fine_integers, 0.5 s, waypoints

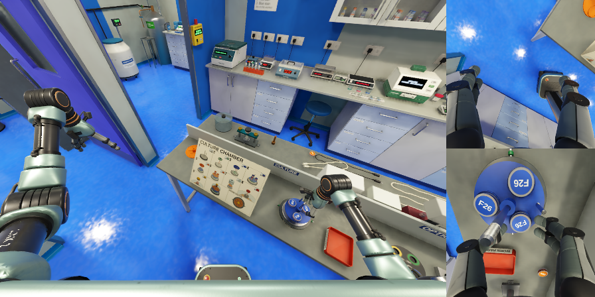R 400 -411 81, 0 0 -100, 91 -41 0, 45, tips 0 -31 145, 12 30 147, -12 30 147. L 563 534 336, 9 3 -100, 0 -100 -3, 126, tips 0 75 145, 12 -74 147, -12 -74 147. Base. Head 0 48. Camera 133 0 808, 67 0 -75, 0 -100 0
39982,-41096,8137,26349,17073,56,4460,0,-3137,14545,1151,3025,14686,-1151,3040,14651,56342,53361,33580,-31102,-16,-1412,12610,0,7513,14545,1151,-7406,14655,-1151,-7405,14655,0,0,0,-12,8388

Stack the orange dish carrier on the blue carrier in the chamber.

42013,-41774,18456,27251,15594,97,3390,0,-2667,14544,1152,2550,14683,-1151,2494,14647,56295,53322,33622,-31099,-17,-1412,12610,0,7515,14544,1152,-7410,14652,-1151,-7410,14652,-17,0,0,16,8392
